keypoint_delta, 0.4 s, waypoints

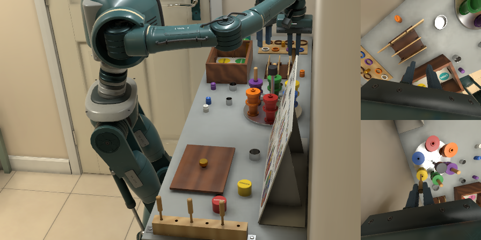R 312 786 1692, 0 100 1, -97 0 24, 12. L 250 868 1967, 0 100 0, -84 0 -55, 29. Base. Camera 1009, -4 52 86, 100 8 0

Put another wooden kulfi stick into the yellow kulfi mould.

R498507509492500504515500499 B500500500
